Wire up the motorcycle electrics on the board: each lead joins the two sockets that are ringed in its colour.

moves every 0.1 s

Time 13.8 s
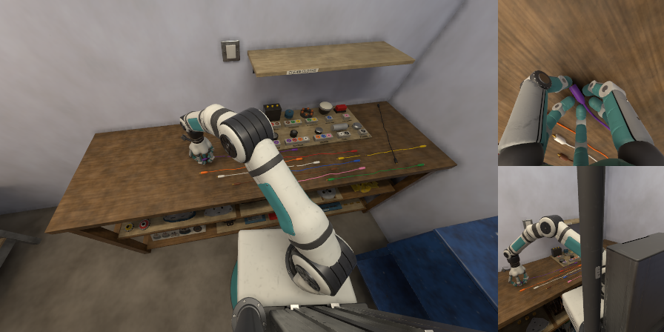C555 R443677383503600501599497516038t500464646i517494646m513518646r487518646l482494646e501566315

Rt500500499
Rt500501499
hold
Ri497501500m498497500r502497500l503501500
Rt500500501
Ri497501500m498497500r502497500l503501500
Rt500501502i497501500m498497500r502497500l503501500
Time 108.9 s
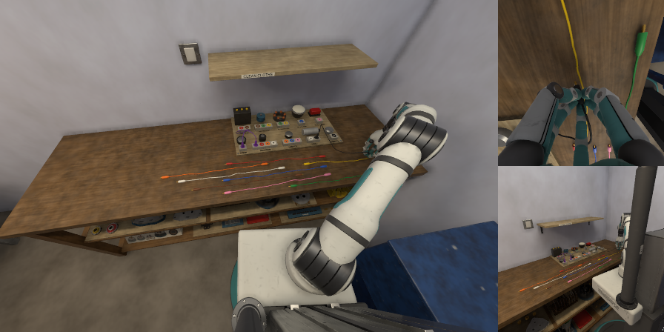C555 R660670390498600498423498437012t500487644i511497648m508512648r492512647l487498649e598574318

R498490499m497494499
R499489499m496494499
R500487499t500504499i490503495m496494496r504494497l511503494
R500486499t500511494i480506488m490486489r509486490l521506487
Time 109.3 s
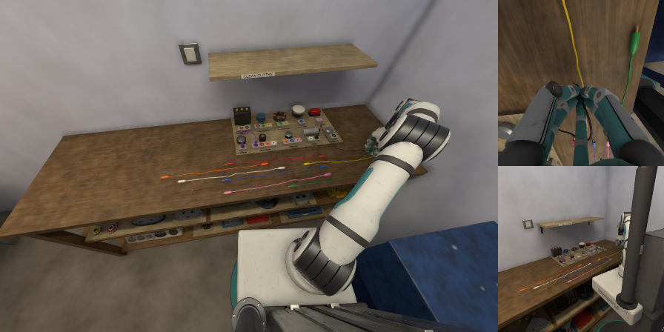C555 R660665390498600499423498437010t500484646i511496648m506509648r493510646l488496649e597572317

R499485499t500517490i473509480m485480481r514480483l530509479
R499486499t500516490i472510478m485479481r514481483l531510476
R499490499i472510479r514481484l531510478
Rt500515491
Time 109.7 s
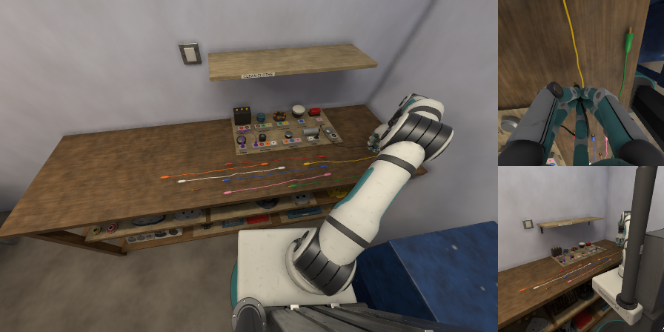C555 R660661390498600498423498437005t500486645i510496648m505507646r494508645l489497649e596570316

Rl531509478
hold
R499497499500501500500i473509480m486481483r513482485l529509478
R497488500501503500500t500513493i475509482m488482485r511484487l528508481
R495479501503506500500t500512493i476508483m488483486r511485488l526508482
